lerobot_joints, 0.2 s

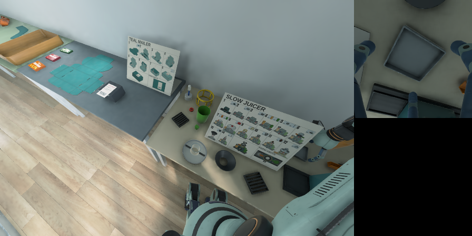R joints 43 47 75 8 51 63, 416 -419 816, -1 0 -100, -35 -94 1, 128, tips 0 -72 147, 62 36 147, -62 36 147. Torso joints 228. Base. Camera 42 226 1462, 52 12 -85, 23 -97 0
{"j1.pos": 43.1, "j2.pos": 47.2, "j3.pos": 75.2, "j4.pos": 8.0, "j5.pos": 50.9, "j6.pos": 62.7, "grip.pos": 90, "thumb_x.pos": 0.0, "thumb_y.pos": -72.1, "thumb_z.pos": 147.0, "index_x.pos": 62.4, "index_y.pos": 35.9, "index_z.pos": 146.7, "middle_x.pos": -62.1, "middle_y.pos": 35.8, "middle_z.pos": 146.7, "t1.pos": 228.2, "forward.pos": 0.0, "left.pos": 0.0, "turn_left.pos": 0.0}

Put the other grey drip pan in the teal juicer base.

{"j1.pos": 43.1, "j2.pos": 47.4, "j3.pos": 74.9, "j4.pos": 7.9, "j5.pos": 51.3, "j6.pos": 62.7, "grip.pos": 90, "thumb_x.pos": 0.0, "thumb_y.pos": -72.0, "thumb_z.pos": 147.0, "index_x.pos": 62.7, "index_y.pos": 36.0, "index_z.pos": 146.6, "middle_x.pos": -62.5, "middle_y.pos": 35.9, "middle_z.pos": 146.6, "t1.pos": 228.2, "forward.pos": 0.0, "left.pos": 0.0, "turn_left.pos": 0.0}
